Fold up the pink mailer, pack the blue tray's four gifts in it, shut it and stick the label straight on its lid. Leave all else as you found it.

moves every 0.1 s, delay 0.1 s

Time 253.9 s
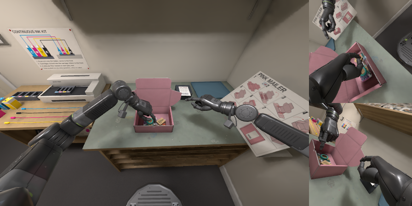C544 R554608352460583538441444559000t532578594i529610622m505540564r491538559l478537554e629575254 L482620341486598512401486499000t533422594i529390621m505460564r490462559l479463555e404591295 E499542

R508513520507486509500e472554513 L501537504
R506513524507486510500e467546523 L499536502
R505514526507485510500 L498529500
R503513526507485509500 L499521500
R500512527506487508500 L500517500
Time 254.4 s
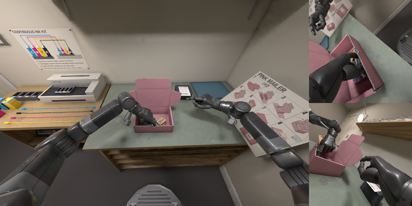C544 R558615364437569534440428535000t532578594i529610622m505540564r491538559l478537554e615599263 L482637343485598511401486499000t533422594i529390621m505460564r490462559l479463555e406597292 E499542

R494511528505489507500 L499517499
R478507520503493504500 L498515498
R465503510 L498514498500500502500
R473501499
R490500491499501499500 Li500501501
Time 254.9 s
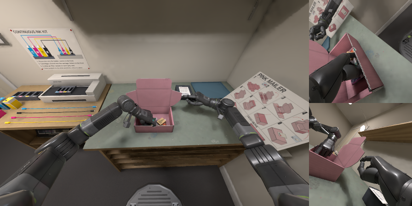C544 R548619374426561529443421522000t532578594i529610622m505540564r491538559l478537554e598603282 L483640344491599512400491499000t533422594i529390621m505460564r490462559l479463555e407600291 E499542

R501499485499503500500e516504481
R501500482499503500500
R500500482500504499500i501501499
R498499483500504499500 L499512498
R495500482500505499500
